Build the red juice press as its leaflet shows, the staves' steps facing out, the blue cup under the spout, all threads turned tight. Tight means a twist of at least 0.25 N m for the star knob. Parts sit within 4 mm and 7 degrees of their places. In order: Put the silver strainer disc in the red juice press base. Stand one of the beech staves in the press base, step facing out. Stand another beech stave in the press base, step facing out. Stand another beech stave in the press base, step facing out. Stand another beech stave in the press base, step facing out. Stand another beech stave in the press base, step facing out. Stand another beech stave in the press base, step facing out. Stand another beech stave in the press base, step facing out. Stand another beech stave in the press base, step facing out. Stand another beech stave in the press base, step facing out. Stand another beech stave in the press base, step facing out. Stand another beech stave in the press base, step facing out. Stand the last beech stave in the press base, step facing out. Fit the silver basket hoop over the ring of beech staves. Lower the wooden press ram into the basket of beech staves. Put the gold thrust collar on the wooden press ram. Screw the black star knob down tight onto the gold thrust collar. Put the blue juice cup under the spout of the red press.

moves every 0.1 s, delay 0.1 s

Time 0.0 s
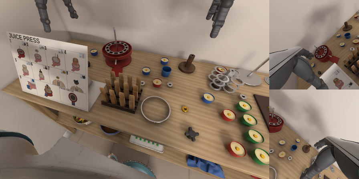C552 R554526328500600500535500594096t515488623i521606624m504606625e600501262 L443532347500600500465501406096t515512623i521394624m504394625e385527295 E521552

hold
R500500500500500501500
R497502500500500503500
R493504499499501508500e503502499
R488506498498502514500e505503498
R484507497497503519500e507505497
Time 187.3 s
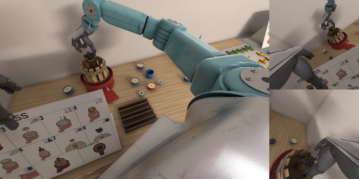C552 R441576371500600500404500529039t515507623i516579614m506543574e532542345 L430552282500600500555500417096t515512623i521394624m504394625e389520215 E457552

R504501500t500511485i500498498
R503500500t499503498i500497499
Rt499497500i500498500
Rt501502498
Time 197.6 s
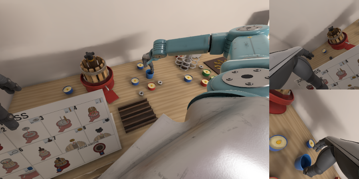C552 R526615389518598509454500589070t515505624i521590625m504590625e590542333 L430553282500600500555500417096t515512623i521394624m504394625e389520215 E457552

R502508501
hold
R500501500
hold
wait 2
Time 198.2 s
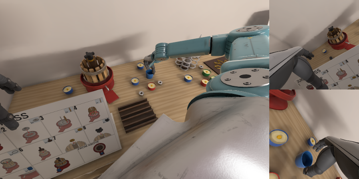C552 R527618389518598510454499589070t515505624i521590625m504590625e591542332 L430553282500600500555500417096t515512623i521394624m504394625e389520215 E457552

R500510499
R500519499500499499500t500503500i500498500m500497500
R500521499t500505500i500495500m500495500
R499516499t500505500m500495500
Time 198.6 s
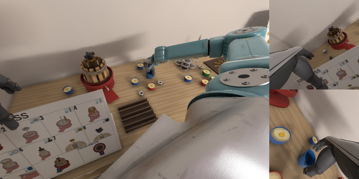C552 R528623389519598510453500588068t515506624i521589625m504588625e590544333 L430553282500600500555500417096t515512623i521394624m504394625e389520215 E457552

R500509500t500505500i500495500m500495500
R500503500t500505500i500495500m500495500
Rt500505500i500495500m500495500
Rt500504500i500495500m500495500
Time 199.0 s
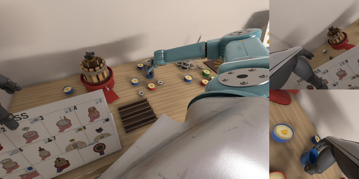C552 R528626389519598510453500588055t515512624i521582625m504582625e588545333 L430553282500600500555500417096t515512623i521394624m504394625e389520215 E457552

R500500500t500499500i500495500m500495500
Rt500501500i500499500m499500500
Rt500506500i500498500m500500499
Rt500509500
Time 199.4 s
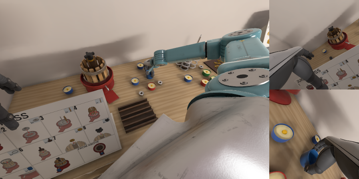C552 R528626389519598510453500588053t515511624i521579626m504580625e588545333 L430553282500600500555500417096t515512623i521394624m504394625e389520215 E457552

Ri500497500m500498500
Ri500496499m500497500
Ri500495499m500496500
R500495500
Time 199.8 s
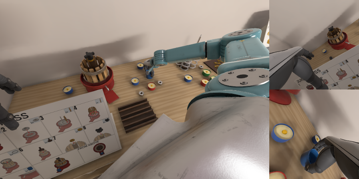C552 R528626389519598510453500588051t515514625i521580625m504580625e588545333 L430553282500600500555500417096t515512623i521394624m504394625e389520215 E457552

R500486500
R492475493500495500500
R480468481500485500500
R467471468500475500500
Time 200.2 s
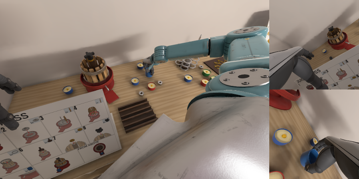C552 R525619387518598511448500585051t515513625i521579625m504580625e590543332 L430553282500600500555500417096t515512623i521394624m504394625e389520215 E457552

R457480459500467500500
R452491454499463500500
R450496453499462500500
R450499452499462500500e484507511
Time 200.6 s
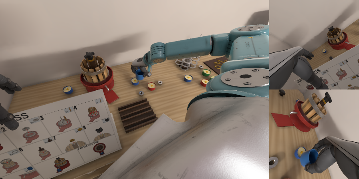C552 R507612369511598518414500551051t515513625i521579625m504580625e591542332 L430553282500600500555500417096t515512623i521394624m504394625e389520215 E457552

R450502452499461501500e477508514
R451506454500461501500
R452512454500462500500
R456517458500465500500
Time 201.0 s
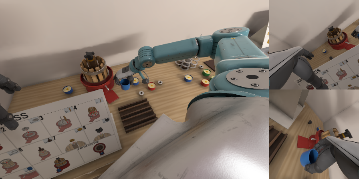C552 R488612352501598521400500504051t515513625i521579625m504580625e581545338 L430552282500600500555500417096t515512623i521394624m504394625e389520215 E457552

R463519465500470500500
R475520476500479500500
R488517489500490500500
R497513497500497500500
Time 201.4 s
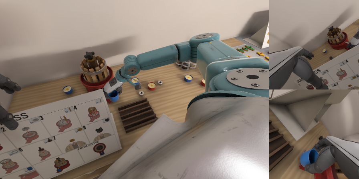C552 R472620337492598520408500462051t515513625i521579625m504580625e566552342 L430552282500600500555500417096t515512623i521394624m504394625e389520215 E457552

hold
R500502500
hold
hold
hold
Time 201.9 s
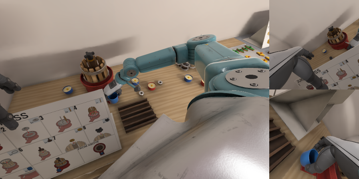C552 R471623336492598519409500459051t515513625i521579625m504580625e564554342 L430552282500600500555500417096t515512623i521394624m504394625e389520215 E457552

R495500505
R490501511501500501500
R487501515502500501500
R487501516
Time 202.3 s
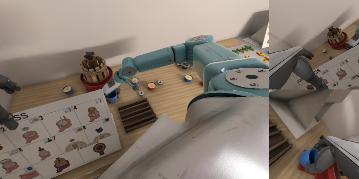C552 R468624339491598520409500459051t515513625i521579625m504580625e563554343 L430552282500600500555500417096t515512623i521394624m504394625e389520215 E457552

R490502512
R494503507
hold
hold
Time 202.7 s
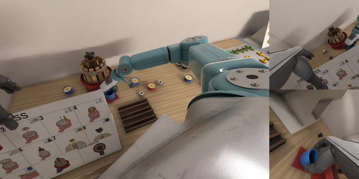C552 R465625343491597521409500459051t515513625i521579625m504580625e558555343 L430552282500600500555500417096t515512623i521394624m504394625e389520215 E457552

hold
R500500500t501504500i500498500m500499500
Rt501500500i500499500m500499500
R500499500t500499500i500501500m500501500
Rt500498500i500502500m500502500
R500499500t500498500i500503500m500503500
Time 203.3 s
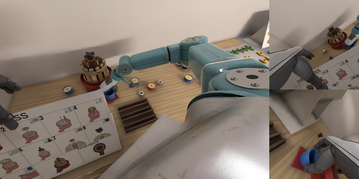C552 R465625343491597521409500459053t515512625i521580625m504580625e558555343 L430552282500600500555500417096t515512623i521394624m504394625e389520215 E457552

R500497500t500497500i500503500m500503500
R500490500t500494500i500507500m500507500
R500481500e502489502
R500465501498500499500m500504500e503481504
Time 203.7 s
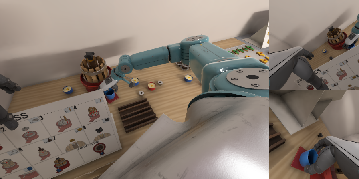C552 R465623343491597521409500459060t515509625i521584625m504584625e559554343 L430552282500600500555500417096t515512623i521394624m504394625e389520215 E457552

R503453504497500498500
R515457515495500498500
R529470529493500497500
R540485539493500497500
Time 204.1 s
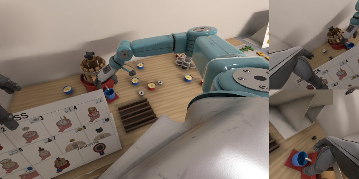C552 R467606346493598517409500459068t515505625i521588625m504588625e562547344 L430552282500600500555500417096t515512623i521394624m504394625e389520215 E457552

R545495543493499497500
R546500544493500497500
R545500543494500497500
R539500538495500498500
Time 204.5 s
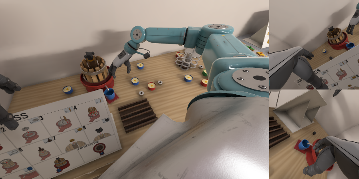C552 R486602363497600507409500459068t515505625i521588625m504588625e571545342 L430552282500600500555500417096t515512623i521394624m504394625e389520215 E457552

R532500531496500498500
R522501521e498498501
R513500513499500499500e498496501
R506500506499500499500
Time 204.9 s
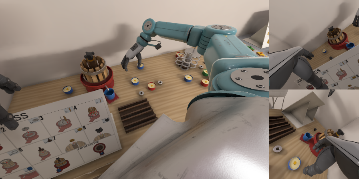C552 R500602376499600501409499459068t515505625i521588625m504588625e572545342 L430552282500600500555500417096t515512623i521394624m504394625e389520215 E457552

hold
R500500500
hold
hold
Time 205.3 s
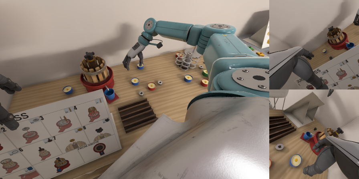C552 R501603378500600499409499459068t515505625i521588625m504588625e572544342 L430553282500600500555500417096t515512623i521394624m504394625e389520215 E457552

hold
hold
hold
hold
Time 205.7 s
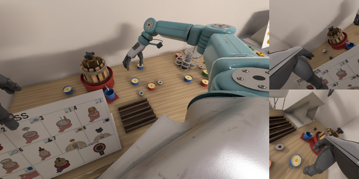C552 R501602378500600500409500459068t515505625i521588625m504588625e572544342 L430553282500600500555500417096t515512623i521394624m504394625e389520215 E457552

hold
hold
hold
hold
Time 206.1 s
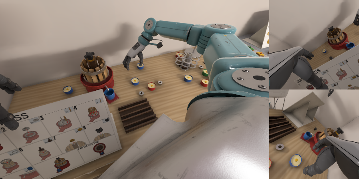C552 R501602378500600500409500459068t515505625i521588625m504588625e572544342 L430553282500600500555500417096t515512623i521394624m504394625e389520215 E457552

done
